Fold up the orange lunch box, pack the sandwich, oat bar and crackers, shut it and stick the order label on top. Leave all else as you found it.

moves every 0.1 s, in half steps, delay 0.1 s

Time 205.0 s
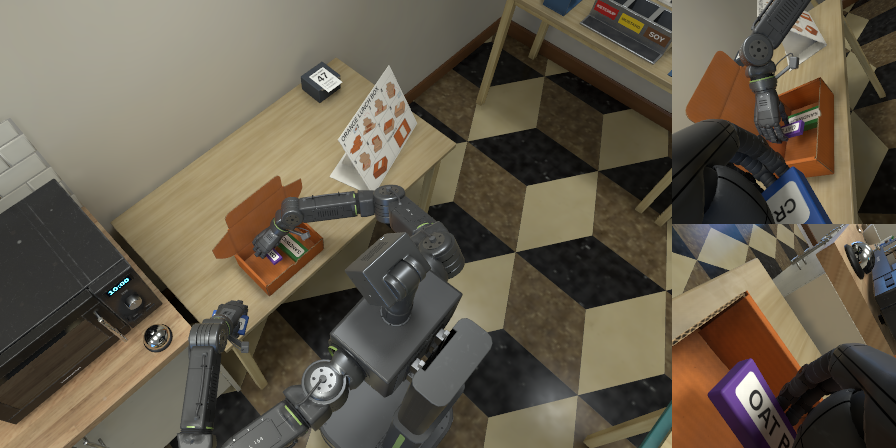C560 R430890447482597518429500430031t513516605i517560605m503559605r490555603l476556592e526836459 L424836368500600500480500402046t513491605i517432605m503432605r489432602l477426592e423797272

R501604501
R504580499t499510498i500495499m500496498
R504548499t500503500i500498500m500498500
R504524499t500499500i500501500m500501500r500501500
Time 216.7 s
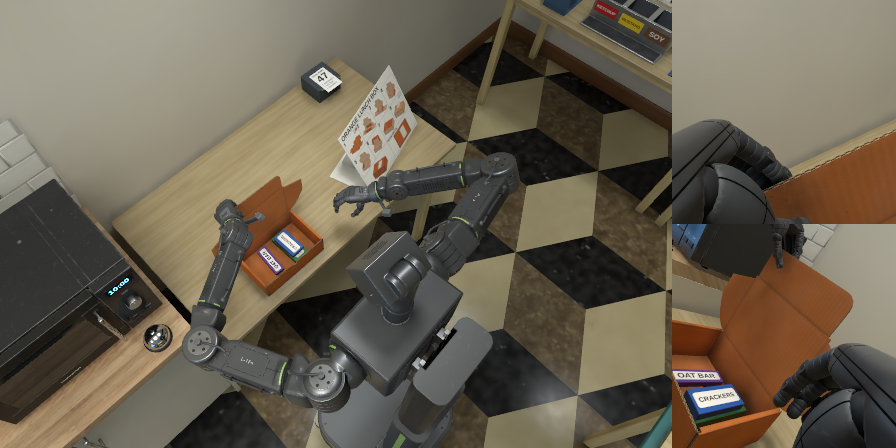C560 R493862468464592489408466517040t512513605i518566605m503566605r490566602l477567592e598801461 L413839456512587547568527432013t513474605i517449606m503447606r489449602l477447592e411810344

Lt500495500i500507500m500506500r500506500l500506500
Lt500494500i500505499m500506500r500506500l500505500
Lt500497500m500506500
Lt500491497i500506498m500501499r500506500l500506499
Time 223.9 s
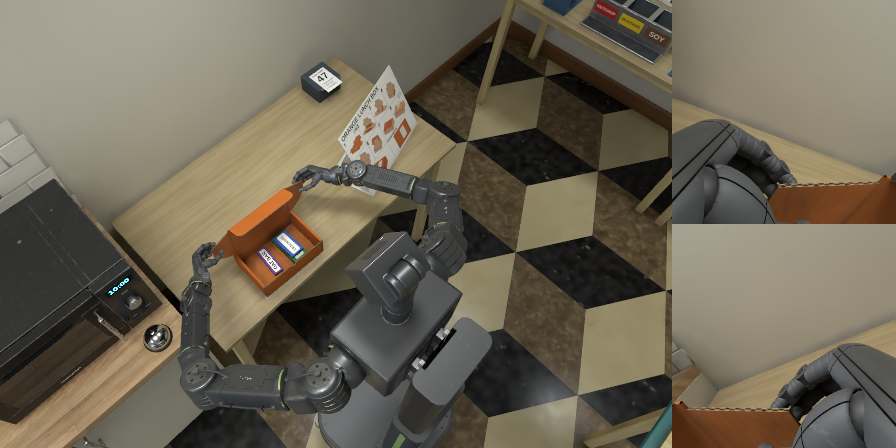C560 R454865494422531445442500582021t513524604i517557605m503557605r490555603l477557592e565837463 L394864437557531576580500440021t513477604i517443605m503444605r489445602l477444591e410821325

Rt500503500i500496500m500495500r500494500l500495500 Lt500496500i500505500m500505500r500505500l500504500
Rt500504500i500496500m500495500r500494500l500495500 Lt500496500i500504500m500505500r500505500l500504500
Ri500496500m500495500r500494500l500495500 Lt500496500i500505500m500505500r500505500l500504500
Rt500503500i500496500m500495500r500494499l500495500 Lt500496500i500505500m500505500r500505500l500504500
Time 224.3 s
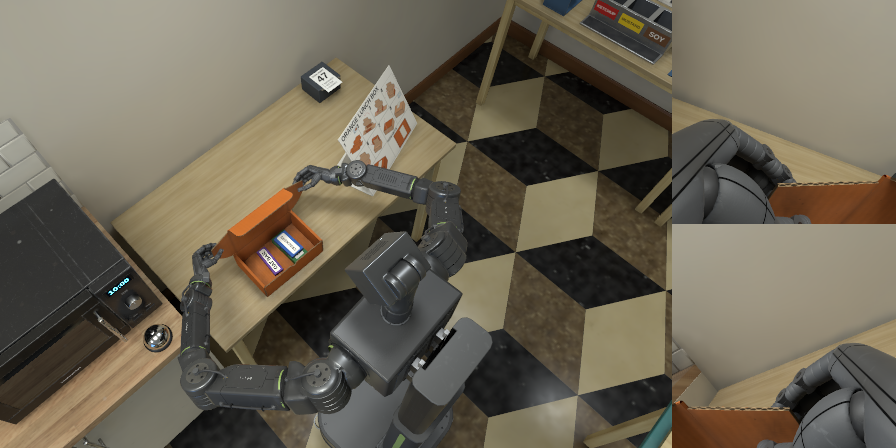C560 R454865494422531445442500582011t513527604i517551605m503550605r490547603l477551592e565837463 L394864437557531576580500440010t513472604i517449605m503451605r489452602l477449591e410822325

Rt500504500i500496500m500495500l500495500 Lt500496500i500505500m500506500r500505500l500504500
Rt500504500i500495500m500495500r500500499l500495500 Lt500496500i500505500l500504500
Rt500499500i500495500m500495500 Lt499500500i500505500r501500500l500504500
Ri500495500l501499500 Lt500496499i500502500r501502499l500505500
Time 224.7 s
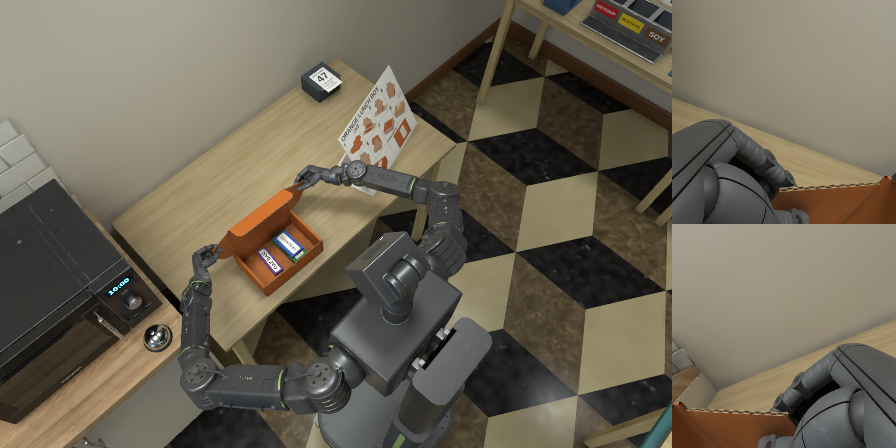C560 R454865494422531445442500582004t513530605i517547605m503545605r489544602l476545592e565837463 L394864437557531576580500440002t513470605i517454605m503456606r489456603l477454591e410822325

Rt500506498i500499499m500499499l501499500 Lt501491497i500503498m501503498
Rt501512497i500497498m500499498 Lt501485494i500504497m501504497l500501500
Rt501517495i500495497m500497498r500499500 Lt502483493i500505497
Rt501514495m500495497l500498499 Lt501484494m500504498r500502499l500501500
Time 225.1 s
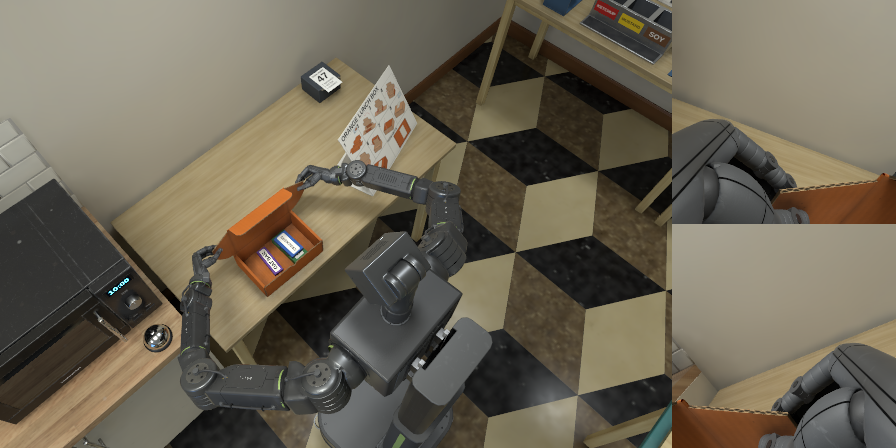C560 R454865494422531445442500582000t513531604i517544605m503544605r490545602l477544592e565837463 L394864437557531576580500439000t513469604i518457604m504457605r490456602l477457592e410822325

R506498494500510500500i499493497m501494497r500498499 L506498494501490499500t501486495m500505498
R511498486500528500500 L513500493501472499500l501501499
R517498474500546500500l501498499 L525500488501456499500l501502499
R522498463500556500500 L532500481500446500500e597668440
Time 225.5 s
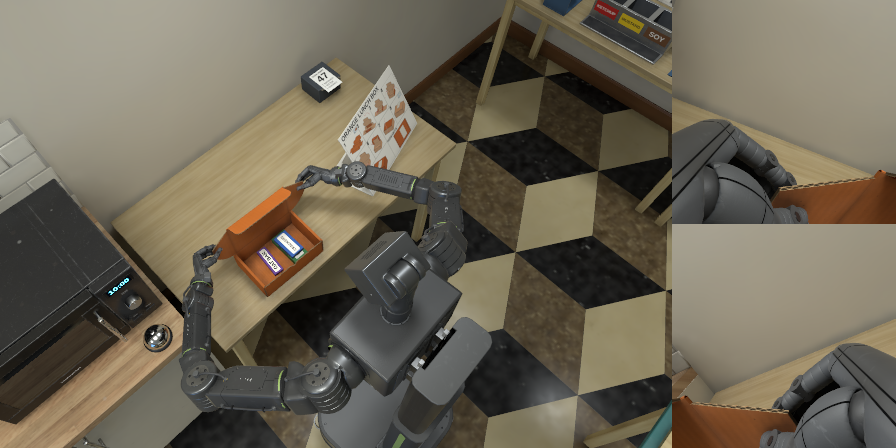C560 R454865494420531449446500584000t513532604i517543605m504543605r489544602l476544592e567837463 L394864437554531578582500443000t513468604i518457604m503457605r490457602l477457592e411824323

R523498453500560503500 L538500475500442500500l501500500e628680460
R520502447499562501500 L542502474500438500500i499506498l499500500e651672485
R515506439499562499500 L549504475500436500500e670656511
R507508429499562499500 L560506481500436500500e683634535
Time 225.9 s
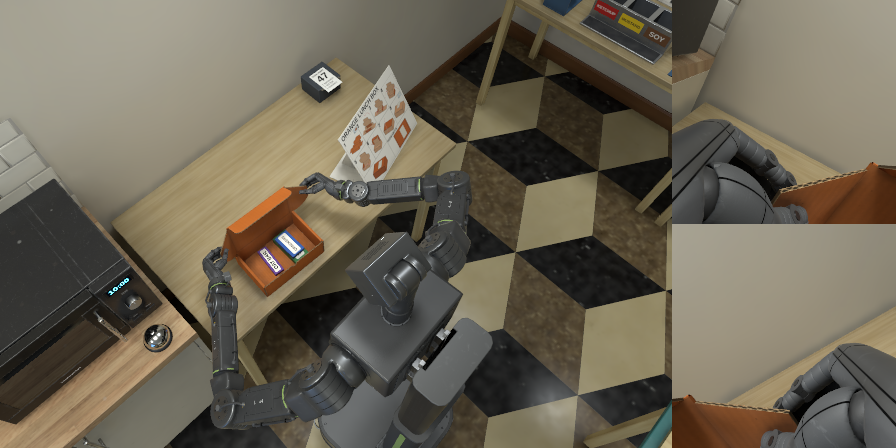C560 R457864489408530476474499597000t513533604i517544605m504543605r489544601l477543591e573828466 L400864435531531590595500468000t513467604i518456605m503457605r490457602l478458591e427850315

R492506417499562499500 L569506495501436499500e691610562
R472506406499560499500 L581508514501436499500e680580585
R472512409499550499500m500495498l500501501e419596457 L579512516501446499500e638548570
R490526421499532499500e457590447 L572524500e578524526
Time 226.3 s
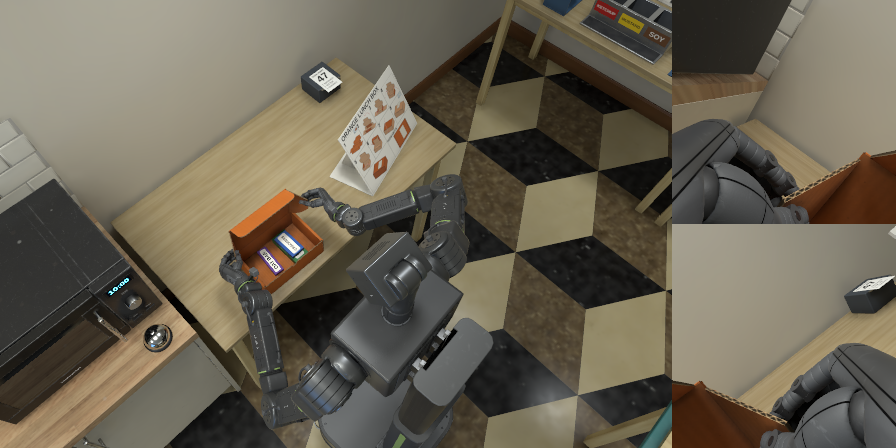C560 R457865479405530508508499600000t513532604i517544605m504544605r489543601l477542591e567834465 L409865434499531595600500501000t514467604i518455605m503456606r490457602l477458591e454869322

R510540435497518500500t500513496i500492497m500494498e493582441 L561538483501482499500e532510484
R523550444497512500500e512572439 L552550472501488499500t499488495e521508467
R526558453499514501500m500489495l500499500e513568435 L545558468501486499500e535510473
R526564459500520500500e507568429 L539564471501480499500t501488496m501514493r500501500e554512485
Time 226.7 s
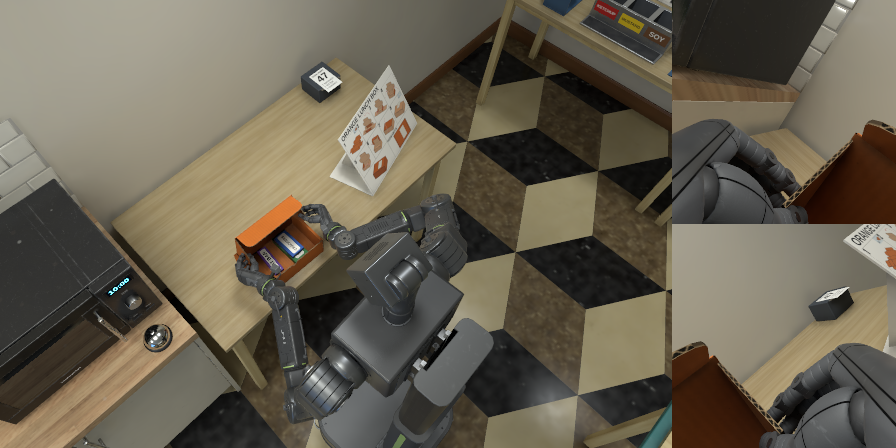C560 R458869470408531524525500597006t513531604i518550606m504549608r489543601l477543592e563847456 L417869432482531593598501519004t513467604i518451606m503451608r489457602l477458591e465872324

R521556467500520500500e500558436 L532556475501482499500
R512538479t503512496i499487495m501489495l500499499e498538456 L522538485500488497500i498514495
R504520487i499486495
hold
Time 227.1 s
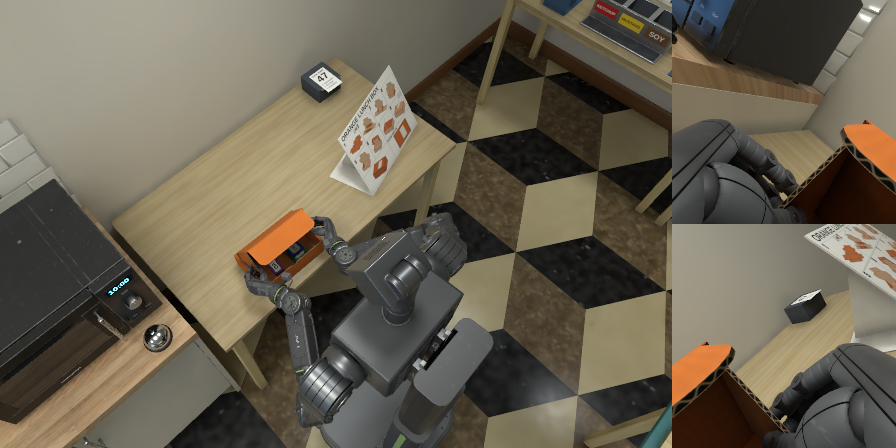C560 R463878465411530534536499593002t512533604i518549606m503547607r489543601l477542592e564856447 L422878427472530591596501529001t512467604i518453606m502454606r489457602l477458591e472873322

Rt503511496i498489496 Lt502488496i500510496m502510495r500502499
hold
Lt502491497i500508497m502507496
R499500496497498500500i499487495l500501501 L503500500500508500500t500497499i499503499m500503499r501500500
R501500499497500500500e504506490 L500498497500514500500t500501500i499500500m499500500r500499500
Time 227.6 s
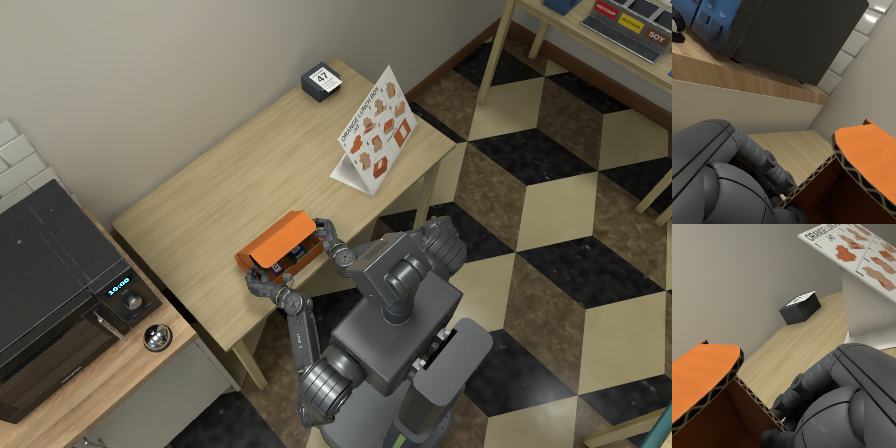C560 R463879465412530535537499593002t514533604i517548606m504547606r489543601l477542591e563857446 L422879427471531590595500531001t513467604i517453606m502454606r489457602l477458591e473873322

R503500500e507510484 L497498494501518499500i499499500m499499500r500498500l500498500
R503500500500500500500e507514482 L494498494501518499500t500501500i500498500m500498500r500497500l500497500
R503500500500502500500e507514482 L493498493501518499500t500501500i500498500m500498500r500497500l500496500
R503500500e505512483 L490496490500518500500t500505500i500495499m500494499r500493500l500493500
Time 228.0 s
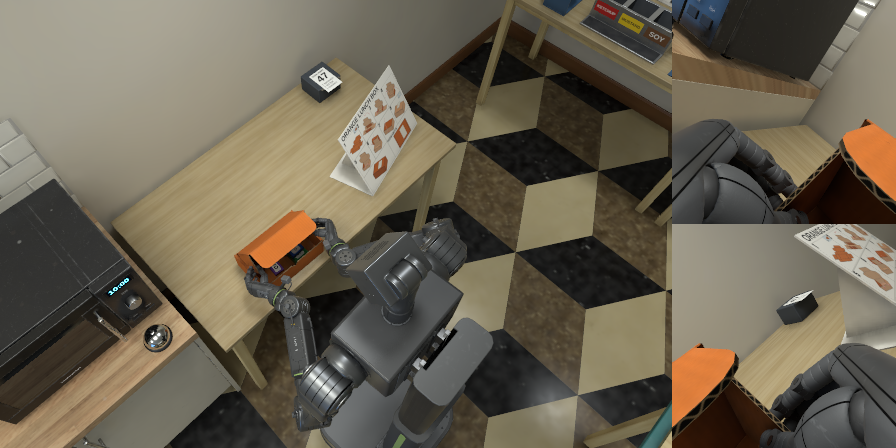C560 R463879465412531536538500593001t514533604i518546606m504546606r489543601l477543592e564858444 L422879427477531592597500524006t512470604i516450606m501452607r489455602l477456591e470873319

Re504508487 L488488475500524500500t500510500i500491499m500488499r500492500l500490500
R501500499 L484478454500528500500t500511499i501493499m502491498r500491500l500490501
L482470435500534500500t500509499i501497500m502496499r500493500l500492500
Rt501512496i499491496l500499499 L483464431499536501500t501505499i501499500m501499500r500495500l500493500
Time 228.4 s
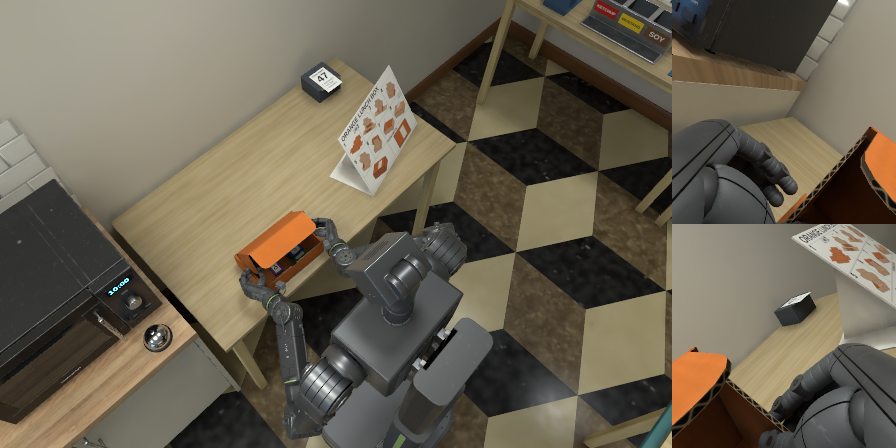C560 R464879466412530537539500592000t514532604i518545605m504544606r489543601l477543592e565860442 L420878424488531594599500513026t512481605i517443605m502442605r489447602l477446592e463871312

L481448445485536507500t500505499i500494501m500494501r500491500l500490500
L482434464471536516500t500509499i500488500m500489500r500488500l500488500
L483422483457536525500t500512500i500484500m500485500r500487500l500484499
L486422492452536529500t500510501i500486500m500486500r500486500l500487498
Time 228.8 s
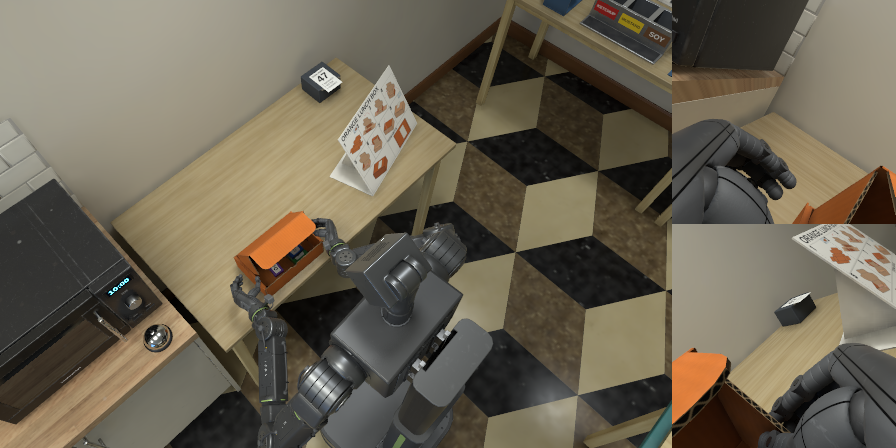C560 R464879465412531537539500592000t514531604i517544605m504543605r489543601l477542591e565860441 L418871415505536593600503494042t513491604i517437606m503436606r489436602l477435592e448862299

L487426496450536529500t500504501e373388505
L489430497450536529500
L490438502448536528500
L493448507448536525500
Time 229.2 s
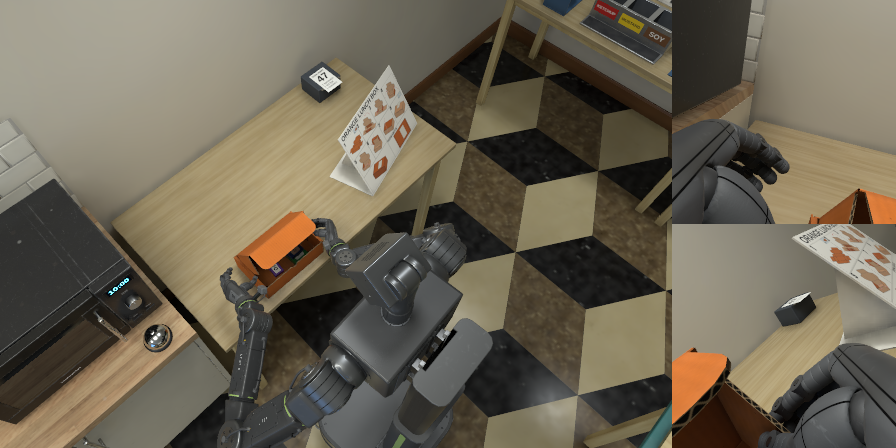C560 R464879466412531537539500592000t514531604i517544605m504543605r489543601l477542591e565860441 L416860414514560578595514473064t513499604i517423606m503423606r489423602l477422590e428846298

L500462525448538514500
L508474544448538502500
L515482565446538492500
Rt500513495i500493497m500495497l500501501 L520486580445540488500
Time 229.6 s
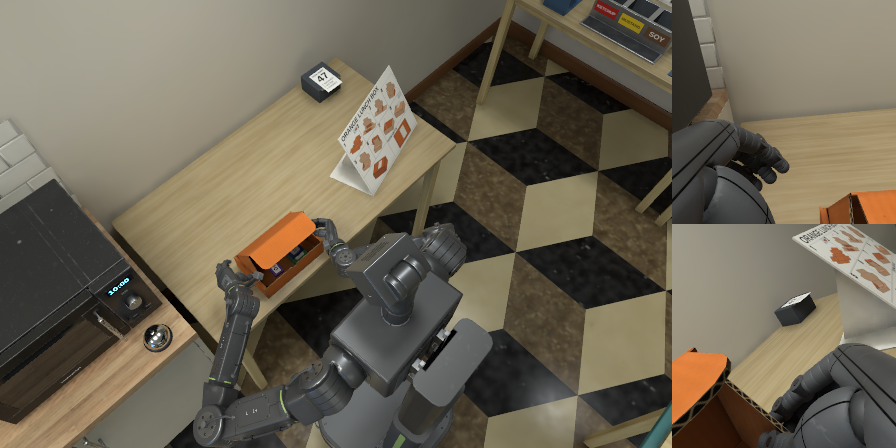C560 R464879466412531537539500592000t514531604i517544605m504543605r489543601l477542591e565860441 L415854416520581555586512451064t513499604i517423606m503423605r489423602l477422590e417834306

L527488593445540485500e477446656
L534490600445540485500e487428669
L540490605445538485500e501412674
L546492608446538487500e520398678
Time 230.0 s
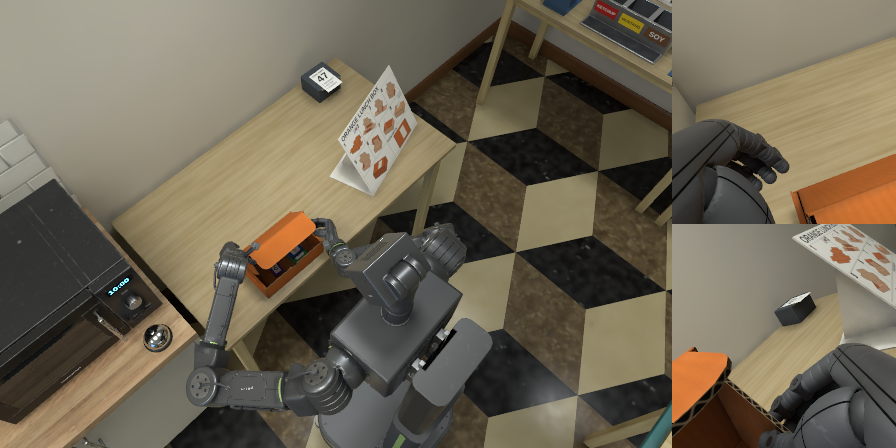C560 R464879466412531537539500592000t514532604i518544605m504544605r489543601l477543592e565860441 L420853431537591518572485432064t513499604i517423606m503423605r489423602l477422590e412823336

L550492607446538487500e547398685
L558496604449536490500e575406681
L578508595462526491500e587424660
L595520583477516495500e587444629
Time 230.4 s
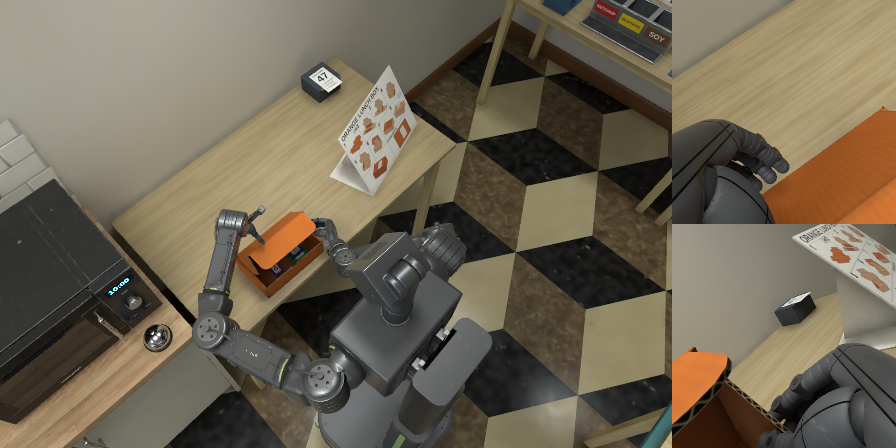C560 R464879466412531537539500592000t514532604i518544605m504544605r489543601l477543592e565860441 L426853445543589486557461427064t513499604i517423606m503423605r489423602l477422590e417811357

L576520557490506499500e564468581
L546512530
hold
L504502499
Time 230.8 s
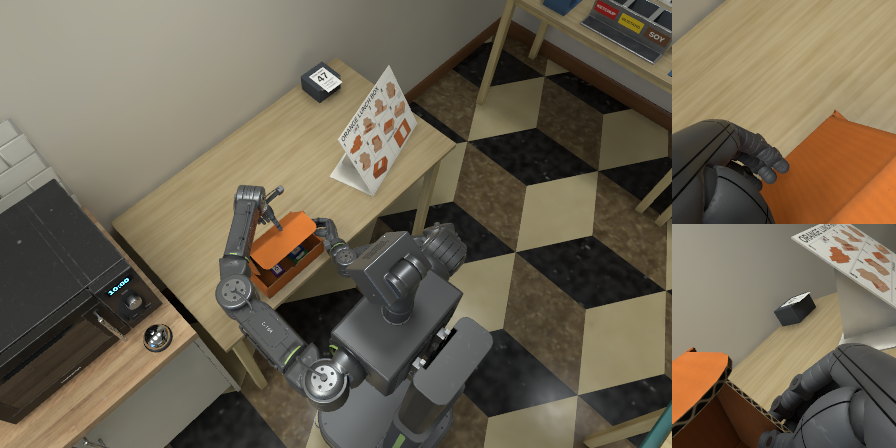C560 R464879466412531537539500592000t514532604i518544605m504543605r489543601l477543592e565860441 L439855455544586474550452428064t513499604i517423606m503423605r489423602l477422590e429804374

hold
hold
Rt500519492i498489495m500493496l500499499 L511512489509498506500t500499500m500501500l500499500e483494483
Rt500515494i499491496m500494497 L521526478513496510500e471492469
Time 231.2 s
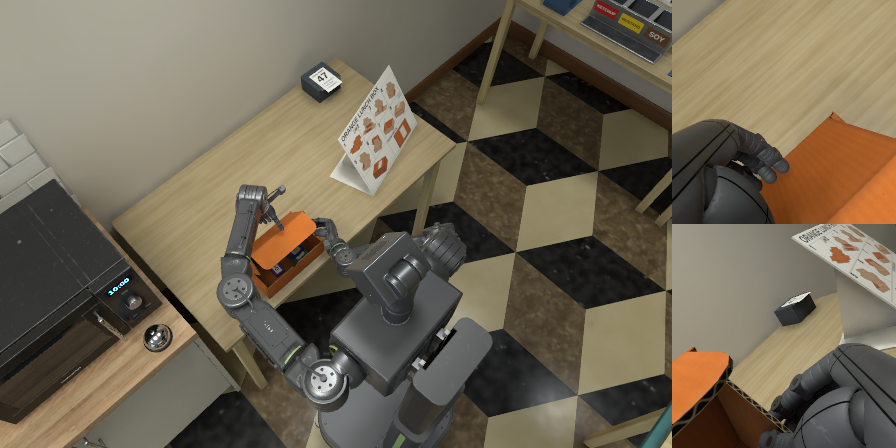C560 R464879466412531537539500592000t514532604i518544605m504544605r489543601l477543592e565860441 L439856456544586474551452428064t513499604i517423606m503423605r489423602l477422590e429804374

Rt500505498i500497499m500498499l500500501 L531538468519496512500e463494461
Rt501499500i501501500m500501500r500501500l500502501 L533540466519494512500l500501501
Rt500498500i500502500m500502500r500502500l500502500 L526530473516496510500
Rt500498500i500502500m500502500r500503500l500503500 L517516483509498506500
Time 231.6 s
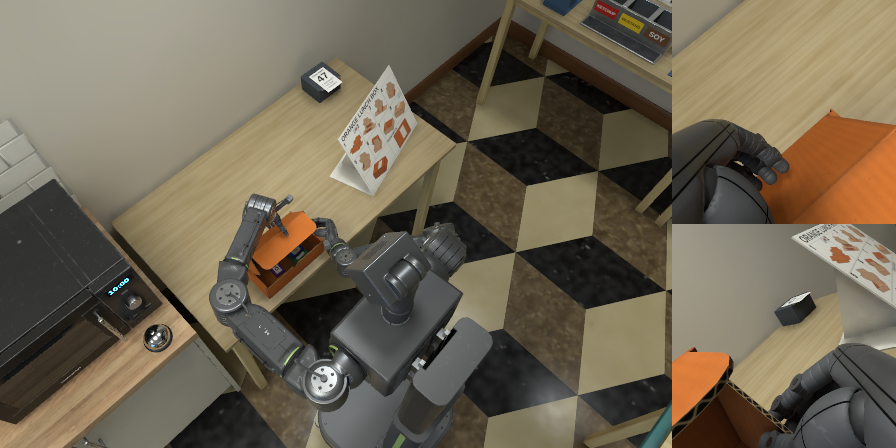C560 R464879466412531537539500592001t514531604i518545605m503544605r489543601l477543592e565860441 L443861453539590482555462426063t513498604i517423606m503423606r489423602l477421590e424802369

Rt500498500i500502500m500503500r500503500l500503500
R504498499500498500500t500495500i500507500m501507500r500508500l500505500
R524492495500490500500t499493500i500509500m500510500r500510501l500510500e537492499
R547484495500478500500r500509501e575478500 L501502496t499501500m501499500l500499500
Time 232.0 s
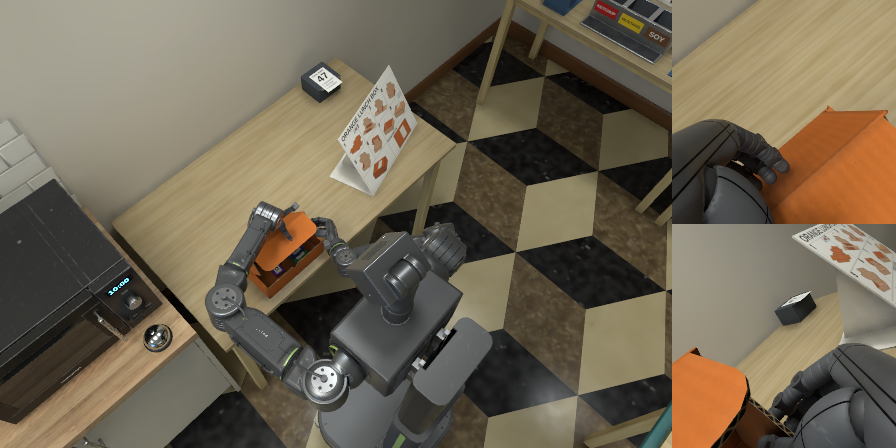C560 R464879466412531537538500592008t514528604i518548605m503548605r489548601l477546592e565860442 L445863451537592486557466425063t513498604i517423606m503423605r489423602l477422591e422803366

R566478495500468500500e602456512 L503506494506500506500
R573474496501464499500t499498500i499503500m500503500r500503500l500506500e607430531 L507512493511500508500
R562482507504458490500t500494500i499507500m500507500r500507500l500510500 L507516493516500512500
R544490521508452480500t500488500i499512500m500512500r500512500l499515500 L507520490519500512500t499499500i500498500
